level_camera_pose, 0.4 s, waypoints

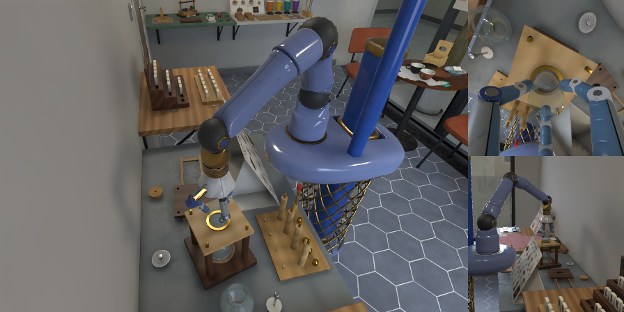R -35 583 465, 0 100 1, -40 -1 92, 47, tips 0 -31 146, 27 16 146, -28 16 146. Base. Camera 815, 1 64 77, 100 -2 0
R491646366500600501460499592047t500500500i500500500m500500500 B500500500

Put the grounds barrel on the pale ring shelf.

R491646366499600501459499591050t500498500i501501500m499501500
